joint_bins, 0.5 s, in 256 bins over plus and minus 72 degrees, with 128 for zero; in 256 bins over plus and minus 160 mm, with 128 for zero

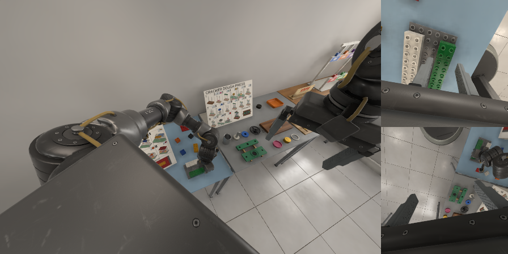R joints 156 2 -128 118 -29 44 -152, 383 -51 550, 0 0 -100, 0 100 0, 110. L joints 63 25 -106 98 -65 -29 -46, 401 175 52, 1 0 -100, -44 -90 0, 44. Torso joints 835. Base. Camera 111 48 806, 50 40 -77, 62 -78 0

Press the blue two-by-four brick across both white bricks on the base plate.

128 128 128 128 128 128 128 255 120 138 129 151 121 113 174 117 128 128 128 128
